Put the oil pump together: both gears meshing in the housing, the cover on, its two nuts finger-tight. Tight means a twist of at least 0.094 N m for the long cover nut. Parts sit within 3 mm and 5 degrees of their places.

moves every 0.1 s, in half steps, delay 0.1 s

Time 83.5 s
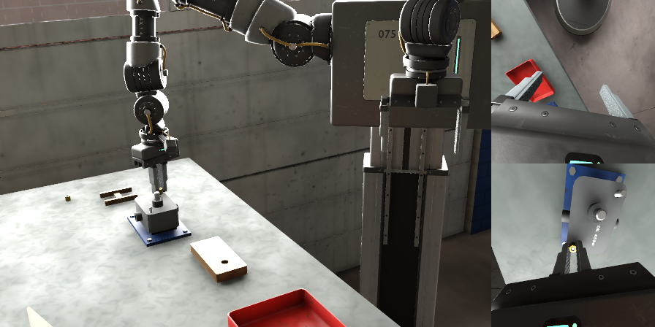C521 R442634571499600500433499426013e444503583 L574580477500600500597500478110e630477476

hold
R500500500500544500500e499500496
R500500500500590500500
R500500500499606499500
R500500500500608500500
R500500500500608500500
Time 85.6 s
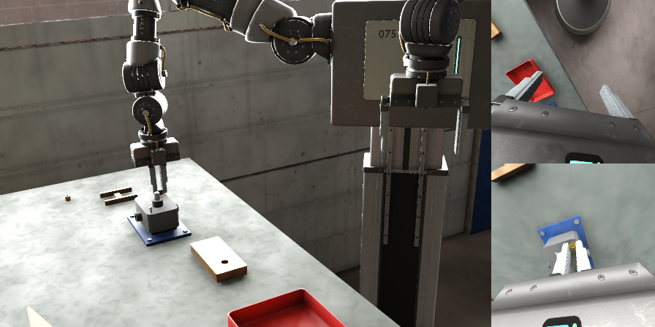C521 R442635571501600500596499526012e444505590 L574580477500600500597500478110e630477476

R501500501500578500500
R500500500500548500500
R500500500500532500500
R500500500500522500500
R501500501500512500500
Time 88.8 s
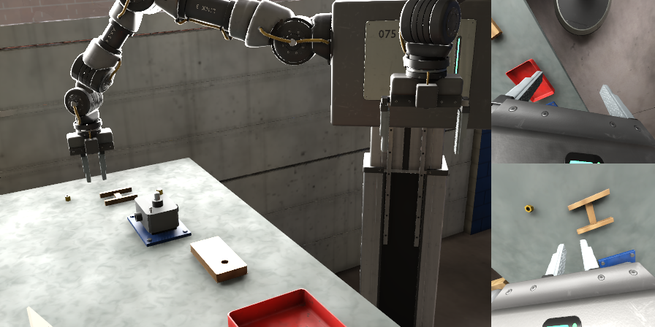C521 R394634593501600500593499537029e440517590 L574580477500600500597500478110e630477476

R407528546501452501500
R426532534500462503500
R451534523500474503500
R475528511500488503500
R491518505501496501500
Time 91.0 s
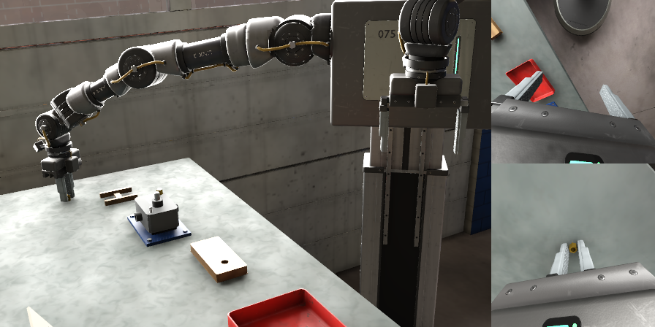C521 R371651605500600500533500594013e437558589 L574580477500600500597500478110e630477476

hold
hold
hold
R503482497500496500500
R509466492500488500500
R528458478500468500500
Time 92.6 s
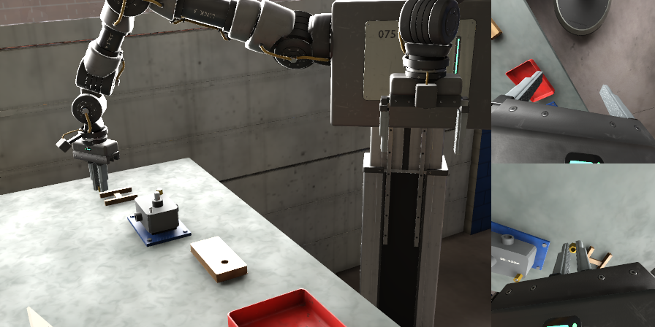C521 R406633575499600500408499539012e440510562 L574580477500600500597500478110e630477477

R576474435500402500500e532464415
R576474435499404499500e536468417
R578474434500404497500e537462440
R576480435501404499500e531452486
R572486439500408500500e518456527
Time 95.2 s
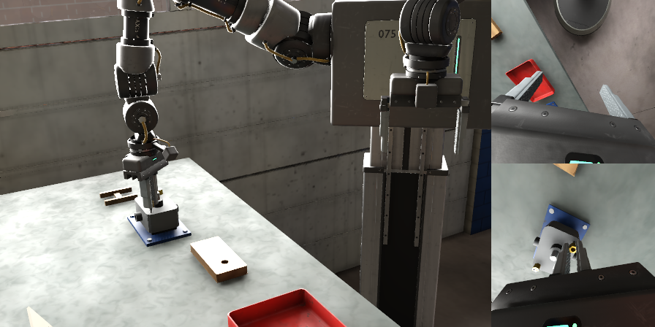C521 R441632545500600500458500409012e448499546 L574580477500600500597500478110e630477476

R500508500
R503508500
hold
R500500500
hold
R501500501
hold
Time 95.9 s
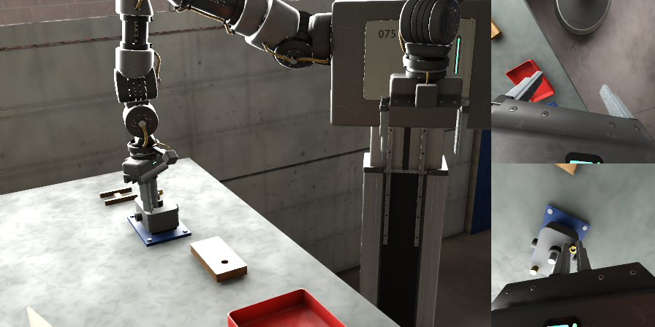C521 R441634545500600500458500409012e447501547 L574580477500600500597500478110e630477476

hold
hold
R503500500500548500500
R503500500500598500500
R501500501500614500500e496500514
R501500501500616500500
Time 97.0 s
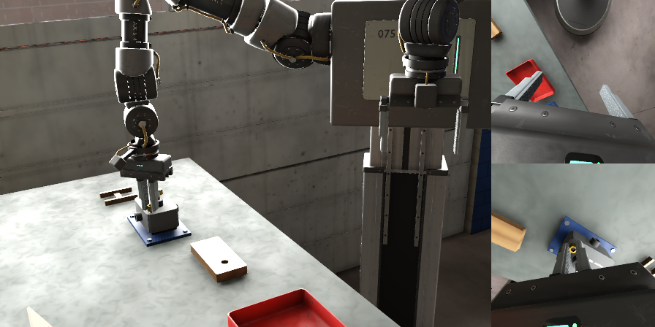C521 R440634545500600500410500543012e445501553 L574580477500600500597500478110e630477476

R504500502500616500500
R504500502499616499500e496504514
R506500500499618499500
R506500500500618500500
R506500500500618500500
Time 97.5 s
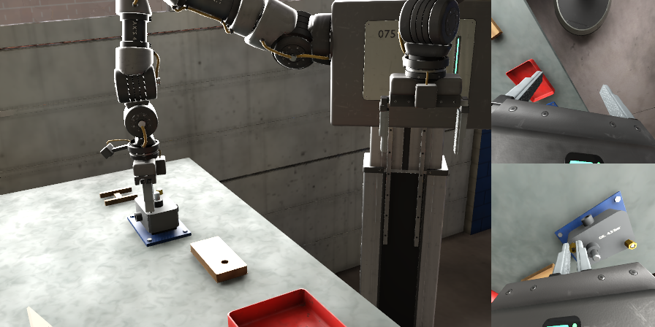C521 R440634545499600500498500600012e444502558 L574580477500600500597500478110e630477476

R506500500499616499500e496506517
R506500500499618499500
R506500500499616499500
R504500499499618499500e496506514
R504500499499618499500
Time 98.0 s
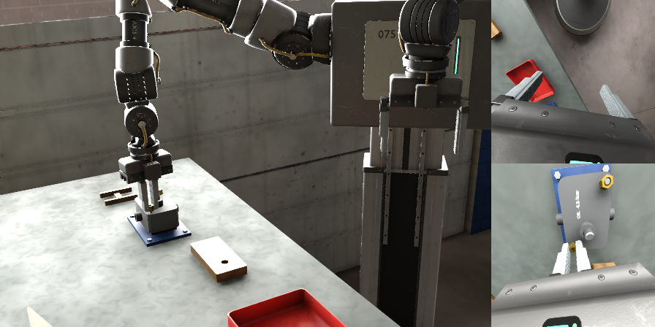C521 R440634545499600500589501546012e442504564 L574580477500600500597500478110e630477476

R504500499499616499500
R504500499499616499500e496506517
R504500499499616499500
R503500497499618499500
R503500497500608500500e498506513
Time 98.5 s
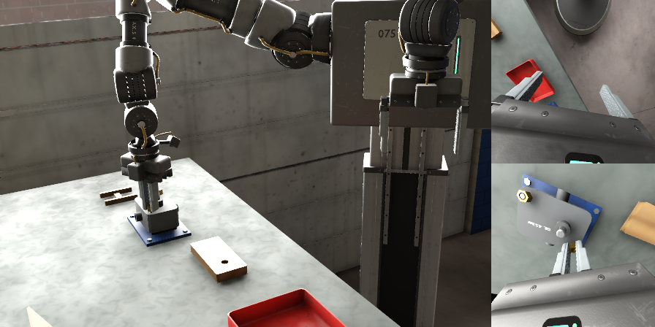C521 R441634545500600500581500441012e442505567 L574580477500600500597500478110e630477476

R501500499500568500500
R501500499499524499510
R501500499500504500508
hold
hold
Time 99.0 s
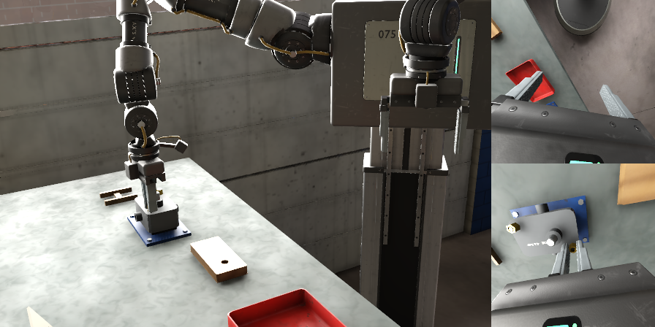C521 R441634545500600500550500413021e441506569 L574580477500600500597500478110e630477477

hold
hold
hold
hold
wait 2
R501498501500452500500
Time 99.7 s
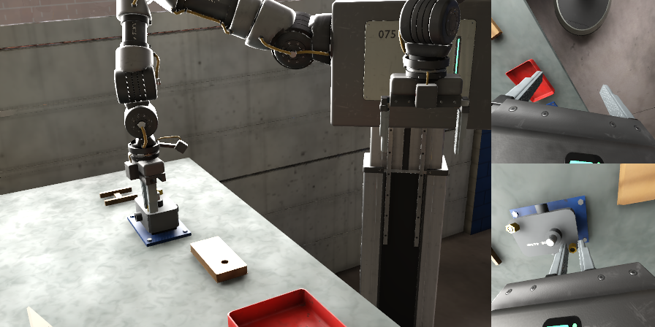C521 R441634545500600500550500414020e441507569 L574580477500600500597500478110e630477477

R501498501500404500500e502492487
R500500500500386500500
R500500497500384500500e502494485
R500500500500384500500
R501500501500384500500e504494483
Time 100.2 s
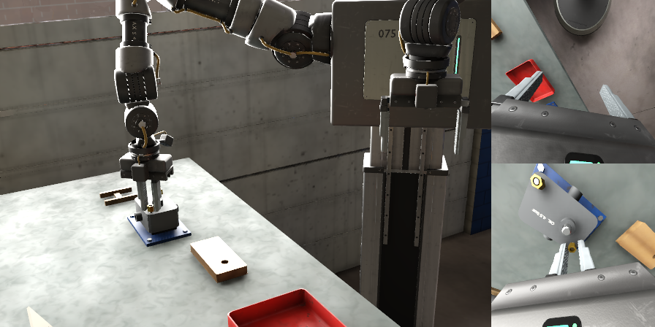C521 R441634545500600500599500486020e442505566 L574580477500600500597500478110e629477476

R501500501500386500500
R500498500500386500500e504492480
R500498500500386500500
R501500499500386500500
R501500499500386500500e505496482
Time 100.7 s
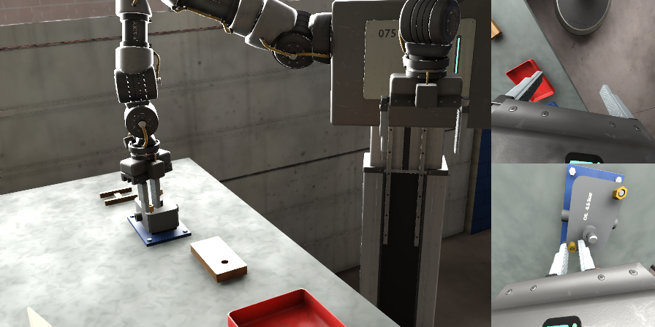C521 R441634545500600500558500581020e443504562 L574580477500600500597500478110e629477476

R500500500500384500500
R500498500500384500500e505492479
R500498500500386500500
R501500501500386500500
R500500500500386500500e504498483
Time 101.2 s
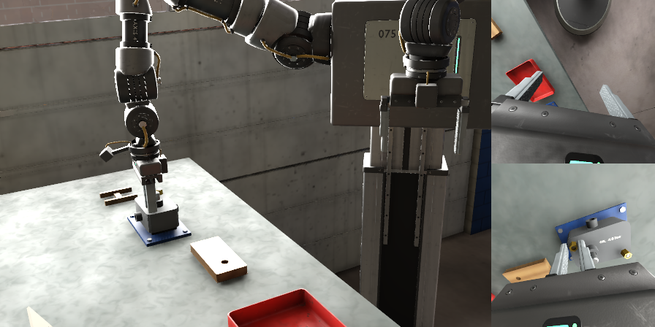C521 R441634545500600500455500589020e444502557 L574580477500600500597500478110e630477476

R500500500500386500500
R500500500500384500500e504496480
R500500500500386500500
R500498500500386500500e505498482
R501500501500386500500
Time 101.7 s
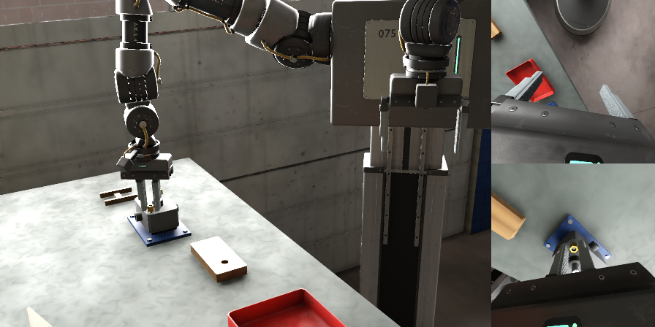C521 R441634545500600500400500501020e445502552 L574580477500600500597500478110e630477476

R501500501500384500500e505498482
R500498500500384500500
R500498500500392500480e505498482
R500500500500434500500
hold
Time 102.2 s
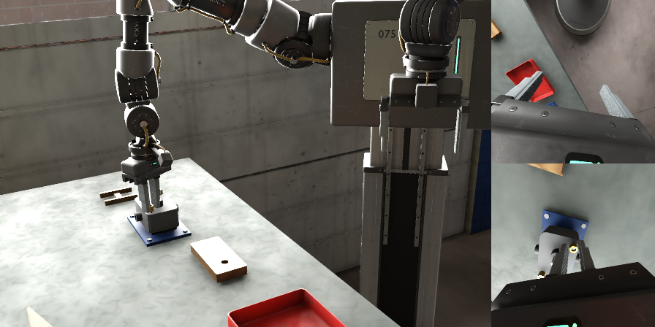C521 R441634545500600500447500415020e446501547 L574580477500600500597500478110e630477477

hold
R501500501
hold
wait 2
R501500501500548500500
R501500501500596500500e496502514
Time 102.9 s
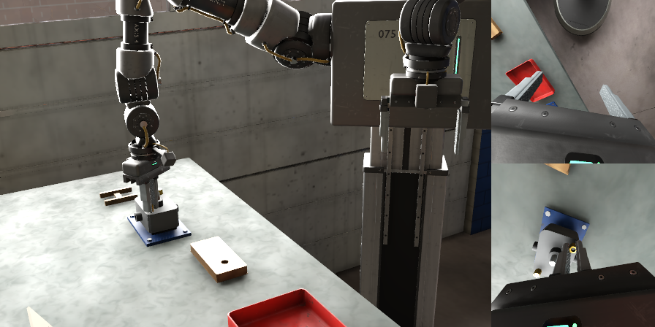C521 R441634545499600500446500416012e446501547 L574580477500600500597500478110e630477476

R501500501499614499500
R501500501499616499500e495502518
R503500503500616500500
R503500503500616500500
R504500502500616500500e495504518
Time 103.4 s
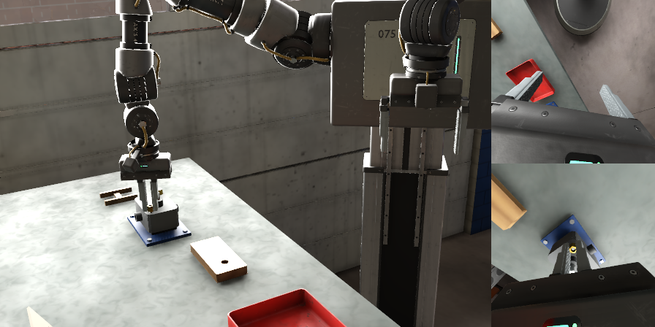C521 R440634544500600500400500506012e445501552 L574580477500600500597500478110e630477476

R504500502500616500500
R504500502499616499500e496504514
R505500503499616499500
R505500503501616499500
R507500502501616499500e495506518
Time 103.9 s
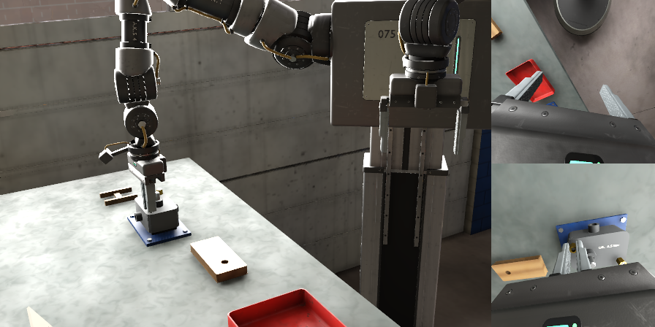C521 R440634545499600500459500591012e444502557 L574580477500600500597500478110e630477476

R506500500499618499500
R506500500499616499500e496506514
R506500500499616499500
R506500500499616499500
R507500499499616499500e496506514
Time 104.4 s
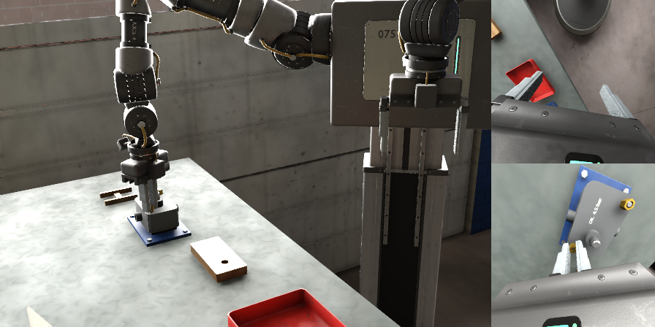C521 R440634545499600500562500578012e443503561 L574580477500600500597500478110e630477476

R506500498499616499500
R506500498499616499500
R504500499499616499500e496508517
R504500499499616499500
R503500497500616500500
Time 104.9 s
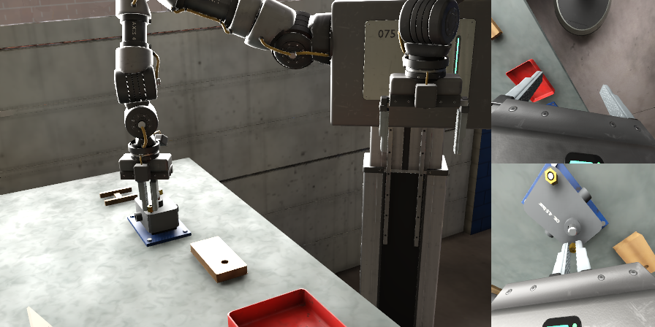C521 R440634545500600500598500480012e442505566 L574580477500600500597500478110e630477476

R503500497500616500500e496508514
R503500497499608499500
R501500499499568499500
R501500499499522501510
R501500499499502501508
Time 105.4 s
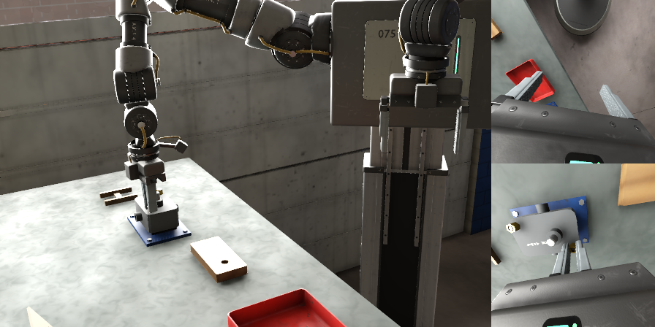C521 R441634545500600500550500414012e441507570 L574580477500600500597500478110e630477476

hold
hold
R500500500500500500500
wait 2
R500498500500452500500e503494489
R500498500500404500500
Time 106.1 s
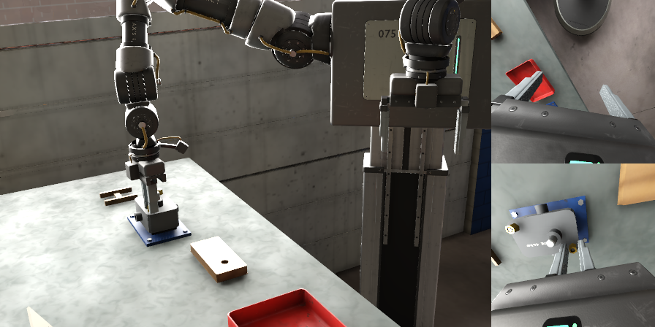C521 R441634545500600500550500414020e441507570 L574580477500600500597500478110e630477476

R500500500500386500500
R501500499500384500500e502492482
R500498500500386500500
R500498500500386500500
R501500501500384500500e504494480
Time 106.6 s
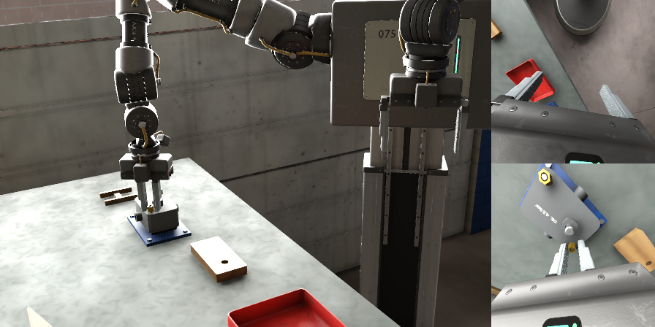C521 R441634545500600500600500497020e442505566 L574580477500600500597500478110e630477476

R501500501500386500500
R500498500500386500500
R500500500500384500500e504494483
R500500500500384500500
R500498500500386500500
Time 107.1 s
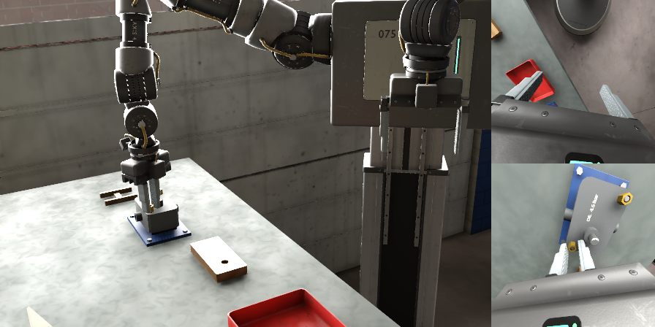C521 R441634545501600500549500587020e443504561 L574580477500600500597500478110e630477476

R500498500499386501500e504494480
R500500500499384501500
R500500500500384500500
R500500500500386500500e505496482
R500498500500386500500
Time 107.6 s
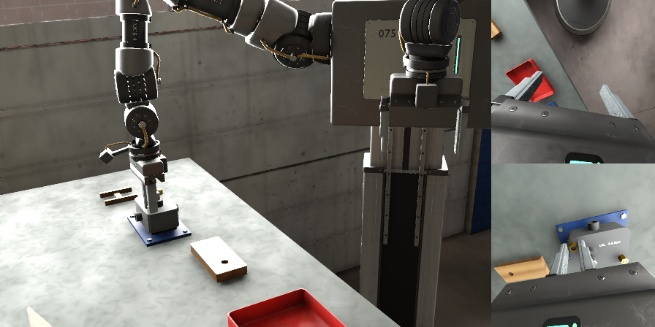C521 R441634545500600500445500583020e444502557 L574580477500600500597500478110e630477476

R501498501500386500500
R501500501500386500500e504498480
R501500501500386500500
R501500499500384500500
R501500499500386500500e505498482
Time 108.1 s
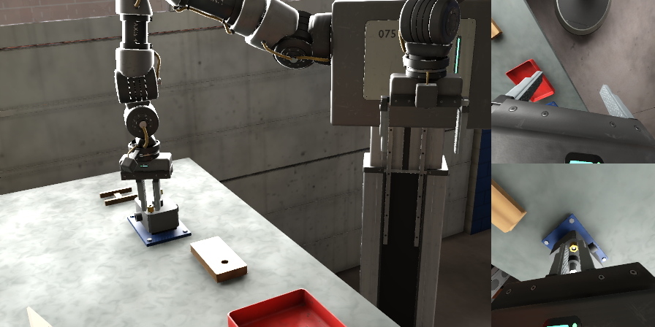C521 R441634545500600500400500490020e445502551 L574580477500600500597500478110e630477476

R500498500500386500500
R500498500500394500480e505498482
R500500500500434500500
R500500500500478500500
hold
